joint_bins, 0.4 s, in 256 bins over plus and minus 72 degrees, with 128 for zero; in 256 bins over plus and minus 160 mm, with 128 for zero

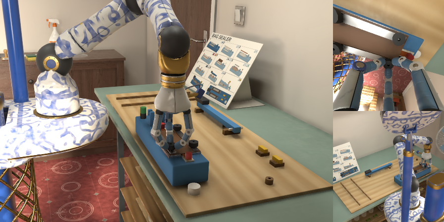R joints 14 52 -70 96 52 71 5, 308 -414 102, 0 1 -100, -20 -98 0, 18, tips 0 -17 146, 15 9 146, -15 8 146. Torso joints 525. Base. Camera 12 -1195 470, 32 89 -32, 94 -33 2

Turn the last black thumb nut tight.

124 139 116 129 140 137 208 6 128 128 128 128 128 128 128 128 128 128 128 128 128
